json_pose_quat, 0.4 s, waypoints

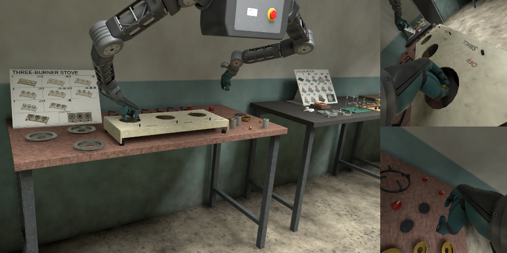R 478 -397 176, -1 0 -100, 93 -38 -1, 16, tips 17 25 106, 17 69 107, 6 43 75, -10 41 66. L 441 243 54, 0 0 -100, 14 99 0, 5, tips 16 -35 124, 24 -54 124, 6 -57 124, -10 -43 56. Base. Camera -932 943 490, 76 -59 -27, -60 -80 6
{"right": {"position": [0.478, -0.397, 0.176], "rotation": [0.004, -0.830, -0.558, 0.001], "gripper": 0.016, "thumb": [0.017, 0.025, 0.106], "index": [0.017, 0.069, 0.107], "middle": [0.006, 0.043, 0.075], "ring": [-0.010, 0.041, 0.066]}, "left": {"position": [0.441, 0.243, 0.054], "rotation": [0.001, -0.072, -0.997, 0.000], "gripper": 0.005, "thumb": [0.016, -0.035, 0.124], "index": [0.024, -0.054, 0.124], "middle": [0.006, -0.057, 0.124], "ring": [-0.010, -0.043, 0.056]}, "base": [0.000, 0.000, 0.000]}

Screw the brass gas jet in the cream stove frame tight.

{"right": {"rotation": [0.007, -0.830, -0.557, -0.001], "thumb": [0.017, 0.026, 0.106], "index": [0.017, 0.068, 0.108], "middle": [0.006, 0.043, 0.074]}, "left": {"position": [0.444, 0.242, 0.054], "rotation": [-0.002, -0.130, -0.991, -0.003], "gripper": 0.000, "thumb": [0.015, -0.054, 0.116], "index": [0.022, -0.047, 0.122], "middle": [0.005, -0.049, 0.121]}}
